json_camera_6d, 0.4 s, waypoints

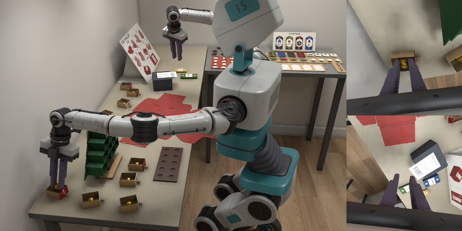R 21 -318 1796, 9 69 72, -79 -39 47, 26. L -419 249 1194, -16 94 31, 94 24 -24, 21. Base. Camera 1649, -3 -86 -50
{"right": {"position": [0.021, -0.318, 1.796], "rotation": [-0.607, 0.612, -0.507, -0.789, -0.391, 0.473], "gripper": 0.026}, "left": {"position": [-0.419, 0.249, 1.194], "rotation": [0.297, -0.254, 0.920, 0.941, 0.244, -0.237], "gripper": 0.021}, "base": [0.000, 0.000, 0.000]}

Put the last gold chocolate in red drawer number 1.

{"right": {"position": [0.021, -0.318, 1.796], "rotation": [-0.607, 0.613, -0.507, -0.790, -0.391, 0.473], "gripper": 0.026}, "left": {"position": [-0.422, 0.270, 1.202], "rotation": [0.297, -0.257, 0.920, 0.940, 0.248, -0.234], "gripper": 0.020}, "base": [0.000, 0.000, 0.000]}
